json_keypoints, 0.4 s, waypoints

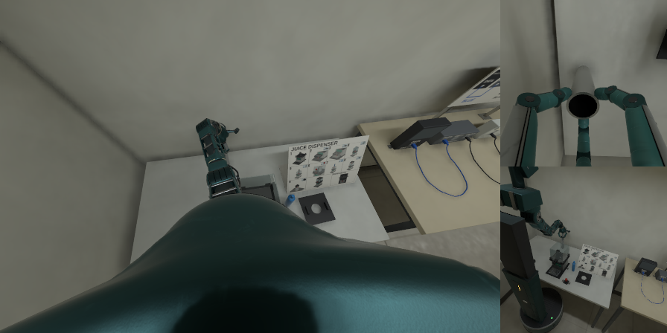R 632 66 178, 0 0 -100, -89 46 0, 42, tips 0 -30 151, 24 14 151, -26 15 152. Base. Camera 94 -10 930, 47 -7 -88, -15 -99 0
{"arm": {"points": [631.5, 65.3, 298.3, 659.6, 51.3, 178.4, 604.3, 79.9, 178.2], "thumb": [0.0, -29.9, 151.5], "index": [24.2, 14.0, 151.4], "middle": [-26.3, 15.2, 151.9]}, "base": [0.0, 0.0, 0.000]}

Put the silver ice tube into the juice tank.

{"arm": {"points": [631.3, 65.3, 317.0, 652.8, 54.6, 197.0, 610.7, 76.3, 196.9], "thumb": [0.0, -2.1, 137.5], "index": [-8.1, -5.0, 129.3], "middle": [8.8, -5.3, 128.7]}, "base": [0.0, 0.0, -0.001]}
